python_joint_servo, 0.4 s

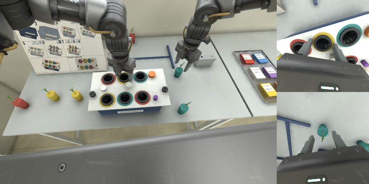R joints 108 34 -126 102 -62 10 39, 527 -289 945, -1 0 -100, -90 -44 1, 58. L joints 103 1 -112 96 -67 10 -26, 485 17 956, 0 0 -100, -52 -85 0, 66. Torso joints 766. Base. Camera 116 -9 1444, 49 -6 -87, -12 -99 0
right.servo_j([1.877, 0.590, -2.198, 1.773, -1.082, 0.169, 0.687])
right.gripper.move(0.058)
left.servo_j([1.794, 0.013, -1.954, 1.678, -1.168, 0.179, -0.461])
left.gripper.move(0.066)
torso.move(0.766)
base.move(0.000, 0.000, 0.000)

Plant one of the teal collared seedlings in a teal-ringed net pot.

right.servo_j([1.807, 0.578, -2.217, 1.745, -1.031, 0.110, 0.676])
right.gripper.move(0.022)
left.servo_j([1.793, 0.013, -1.955, 1.676, -1.168, 0.179, -0.463])
